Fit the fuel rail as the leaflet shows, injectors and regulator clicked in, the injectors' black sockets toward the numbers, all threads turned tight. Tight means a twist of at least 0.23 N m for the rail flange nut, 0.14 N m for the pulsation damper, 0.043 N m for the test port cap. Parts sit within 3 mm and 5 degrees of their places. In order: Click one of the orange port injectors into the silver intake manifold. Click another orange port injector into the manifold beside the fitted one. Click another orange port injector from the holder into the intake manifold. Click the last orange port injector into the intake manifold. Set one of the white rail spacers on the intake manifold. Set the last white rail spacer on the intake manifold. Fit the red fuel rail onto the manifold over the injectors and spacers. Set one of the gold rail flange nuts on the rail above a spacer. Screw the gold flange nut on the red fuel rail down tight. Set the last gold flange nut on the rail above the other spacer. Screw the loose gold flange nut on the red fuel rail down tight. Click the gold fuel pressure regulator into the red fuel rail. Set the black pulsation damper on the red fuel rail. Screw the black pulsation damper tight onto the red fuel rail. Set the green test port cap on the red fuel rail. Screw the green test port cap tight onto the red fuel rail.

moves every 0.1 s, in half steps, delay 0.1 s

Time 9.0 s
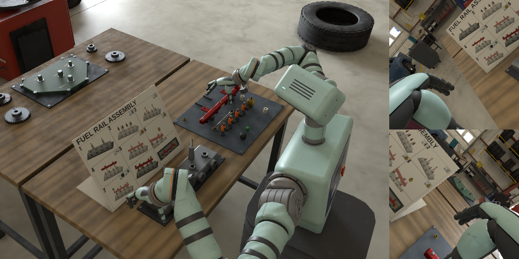C541 R533737574488599503411488544081t513490603i518589604m503590605e618706609 L477724423500600500588500452081t513510603i518411604m503411605e534716359

R538516518494518481500e509500500
R524508511497512488500e506500499
R513500505499506494500
hold
hold
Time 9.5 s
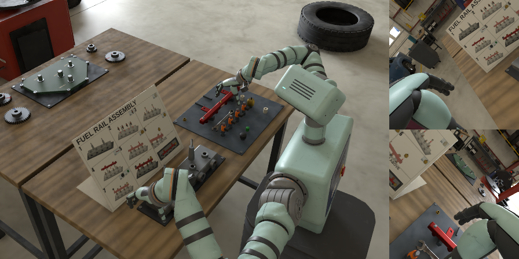C541 R541741578500600500417500555081t513490603i518589604m503590605e621706608 L477724423500600500588500452081t513510603i518411604m503411605e534716359

R502498499
hold
hold
hold
R504496500
hold
hold
R502496499
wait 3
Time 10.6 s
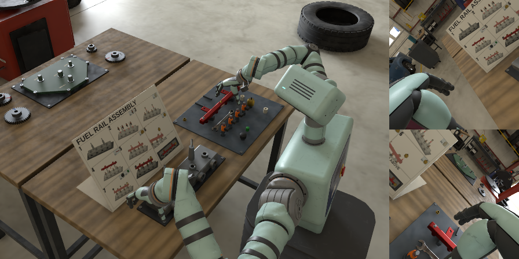C541 R541740577500600500417500555081t513490603i518589604m504590605e621705608 L477724423500600500588500452081t513510603i518411604m503411605e534716359

Ri501500500m501500500
Ri502500500
Rm502500500
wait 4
R503506501t500502501i500495501m500497500
R503514501t500508501i500489501m500492500
R503522501t500512501i500486501m500488500
R503532503t500511501i500489500m500488500
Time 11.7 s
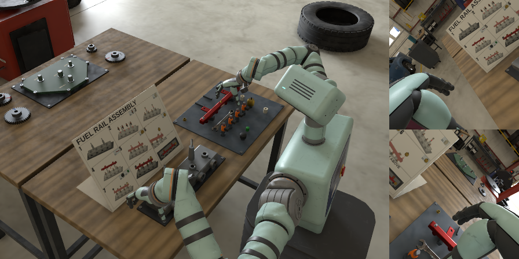C541 R541742578500600500417500555080t513492604i520583605m505586605e621706609 L477724423500600500588500452081t513510603i518411604m503411605e534716359

R504544505t500509500i500496500m500490500
R504558505t500505499i500497500m500495500
R504572505t500503498m500497500
R504580505t499500500i500495500m500496500
R505572502t501516499i500489499m500489498
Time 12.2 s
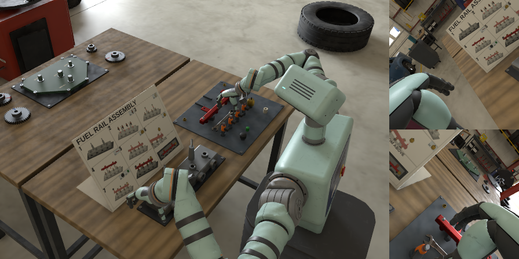C541 R541757579500600500417500555055t513505605i520572606m505573605e622713609 L477724423500600500588500452081t513510603i518411604m503411605e534716359

R505558502t500504500i500499500m500498500
R503546501t500498500i500504500m500503501
R503536501m500506501
R502530499t500496500
R502524499
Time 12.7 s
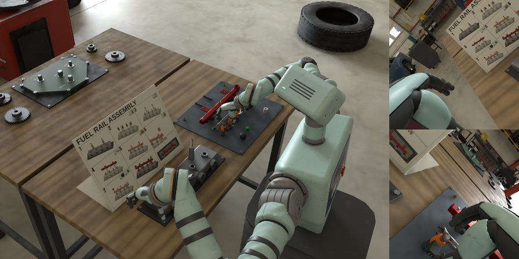C541 R541773579500600500417500555049t513508605i520570605m505571606e623722609 L477724423500600500588500452081t513510603i518411604m503411605e534716359

R503516501
R503512501
R502510499
R502508499
R502504499
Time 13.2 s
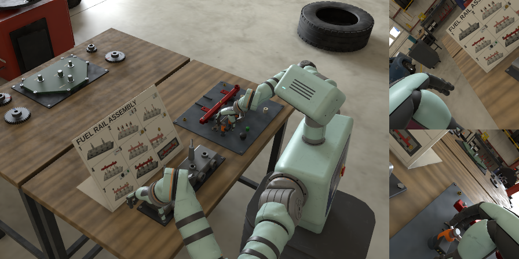C541 R541779579500600500417500555052t513507605i520571605m505572605e622726609 L477724423500600500588500452081t513510603i518411604m503411605e534716359

hold
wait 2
Rt500504500i500495500m500495500
hold
Rt500504500i500495500m500495500
Rt500504500i500495500m500495500
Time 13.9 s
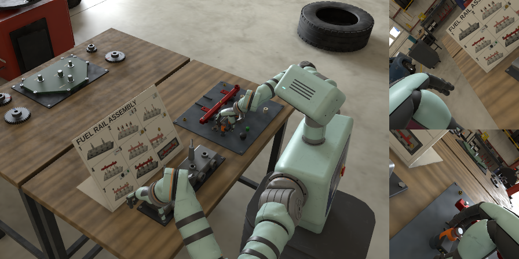C541 R541779579500600500417500555046t513510605i520568605m505568605e622726609 L477724423500600500588500452081t513510603i518411604m503411605e534716359

Rt500504500i500495500m500495500
Rt500504500i500495500m500495500
Rt500504500i500495500m500495500
Rt500505500i500495500m500495500
Rt500505500i500495500m500495500
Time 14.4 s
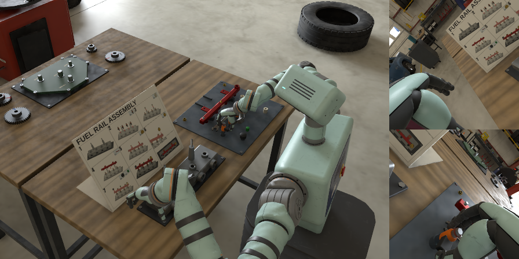C541 R541779579500600500417500555033t513515605i520561605m505561605e622726609 L477724423500600500588500452081t513510603i518411604m503411605e534716359

Rt500501500i500499500m500499500
Rt500507499i500497499m500497499
Rt501514497i499494498m500495498
Rt501518496i499491498m500492497
Ri499492498
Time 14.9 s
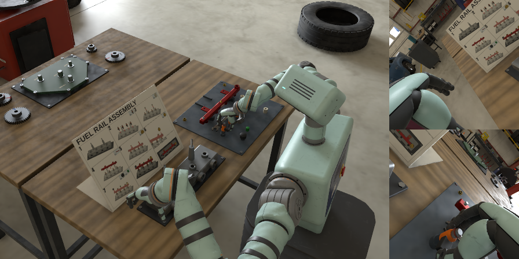C541 R541779579500600500417500555029t513517605i520559605m505559605e622726609 L477724423500600500588500452081t513510603i518411604m503411605e534716359

Rt501518496i499490498m500491497
hold
hold
hold
R503492501
R503486501
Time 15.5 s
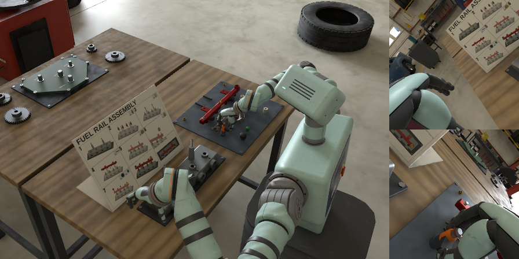C541 R541779579500600500417500555028t512517605i520558605m506558605e622726609 L477724423500600500588500452081t513510603i518411604m503411605e534716359

R502480499
R501476497
R500472491t503518495
R500468480
R497470462
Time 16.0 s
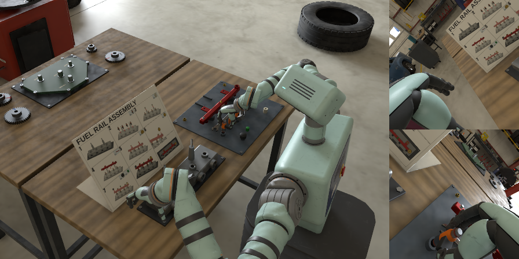C541 R541775579500600500417500555028t513517605i520558606m506558605e622724609 L477724423500600500588500452081t513510603i518411604m503411605e534716359

R493472444
R486472423
R480470408
R475470402
R470472400498502501500
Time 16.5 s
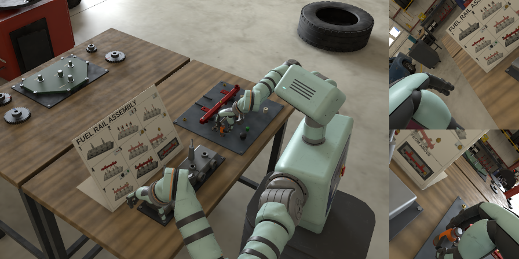C541 R538767561500600500417500555028t514518604i520558606m506558605e604724608 L478724423500600500588500452081t513510603i518411604m503411605e534716359

R466474401
R464476402
R461476406497500499500
R458478407e410472423
R454480409e419480420
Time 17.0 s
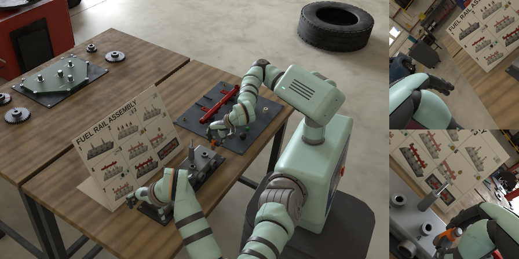C541 R528761534501600500417501556028t514518604i520558606m506558605e571715592 L477724423500600500588500452081t513510603i518411604m503411605e534716359

R450480410e429484413
R447482412498500501500e439492415
R443482414e448500416
R438486418498500501500e456508414
R433486422e464514411
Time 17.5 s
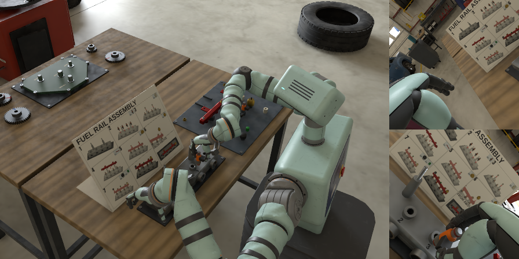C541 R513757509502600500417501556028t514518604i520558606m506558605e552711568 L477724423500600500588500452081t513510603i518411604m503411605e534716359

R432492425e470522411
R430498428496500502500e475528413
R432502438e483532416
R439510450
R455520467e496518445
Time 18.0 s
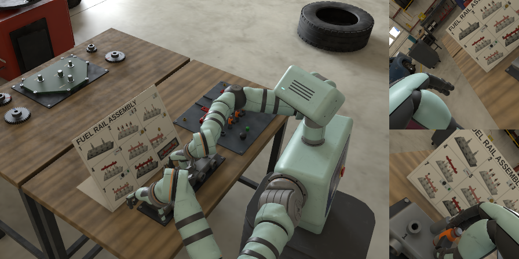C541 R493756488503600499418503557028t514518604i520558606m506558605e544715543 L477724423500600500588500452081t513510603i518411604m503411605e534716359

R472528481e498506466
R487522495e498500486
R496514502e500500496
R500506504t500517496e499502498
hold
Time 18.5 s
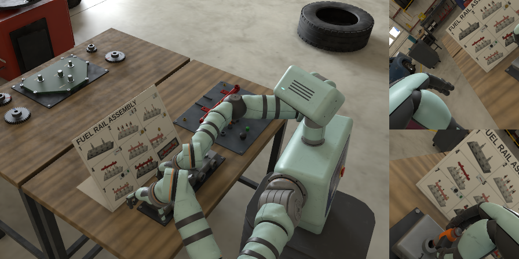C541 R486762482502600499418502557028t514518604i520558606m506558605e543717534 L477724423500600500588500452081t513510603i518411604m503411605e534716359

hold
R503496501
hold
R507500501499500503500
R507504501500500504500
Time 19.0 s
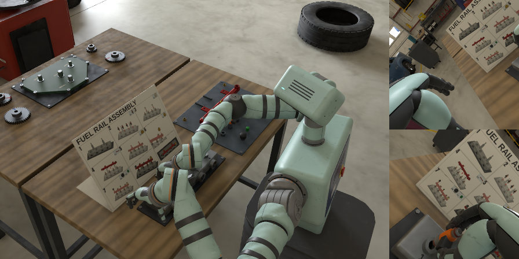C541 R486763482501600498418502557028t513518604i520558606m506558605e543717535 L477724423500600500588500452081t513510603i518411604m503411605e534716359

R505506502
R504508500e501494497
R504508500e500488496
R503506501e501492497
R503506501
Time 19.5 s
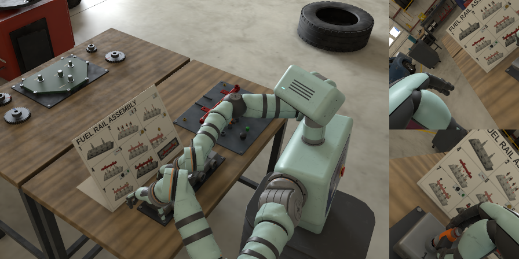C541 R486766482500600498417501556028t513518604i520558606m506558605e543716535 L477724423500600500588500452081t513510603i518411604m503411605e534716359

R503506501
R503506501t502517496i498490497
R503506501e501494497
R504508500e500488496
R504508500e500494496
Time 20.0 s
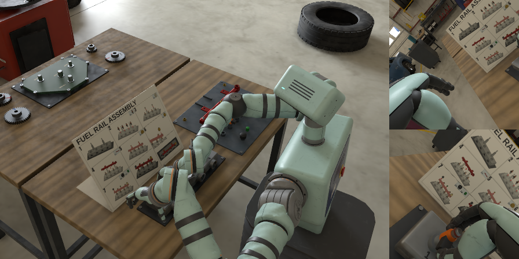C541 R486768482499600498417501556028t513517605i520558605m506558605e543716535 L477724423500600500588500452081t513510603i518411604m503411605e534716359

Re501498497
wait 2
R503506501
Rt502522494i499490497m499491497
R503510501t503530490i498486496m499487496
R503512501t503531489i498485495m499487495
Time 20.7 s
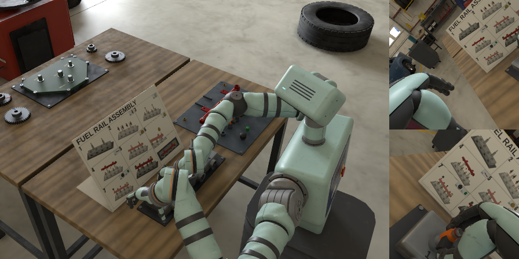C541 R486769482499600498417500556027t513517604i520557605m505557605e543714534 L478724423500600500588500452081t513510603i518411604m503411605e534716359

R503514501
R503518501e501502497
R502520504e500496496
R501520502e500502496
R501520502e500506496
